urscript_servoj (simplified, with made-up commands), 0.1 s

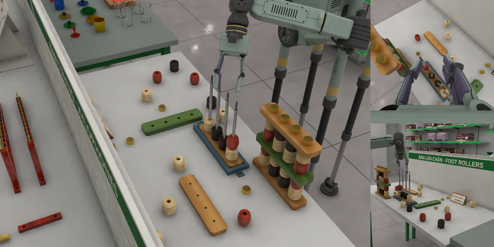R joints -75 114 66 114 -82 -96 99, 723 166 286, 49 41 -77, 64 -77 0, 50. Torso joints 617. Base. Camera 1456 934 1021, -46 -61 -64, -80 60 0
servoj([-1.3046, 1.9862, 1.1544, 1.9935, -1.4275, -1.6714, 1.7252])
rq_move(149)
set_torso([0.617])
set_base([0.000, 0.000, 0.0000])

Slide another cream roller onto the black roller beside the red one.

servoj([-1.1178, 1.9835, 1.3060, 1.8543, -1.3390, -1.7137, 1.5897])
